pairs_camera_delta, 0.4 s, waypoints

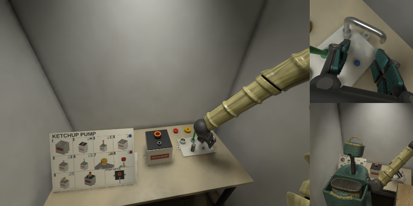R 346 256 768, 42 56 71, 61 41 -68, 58. Camera 694, 0 -86 -51

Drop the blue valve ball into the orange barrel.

position x=-1 y=+21 z=+12 rotation rx=+0.0 ry=+0.2 rz=-0.4 grip=-22
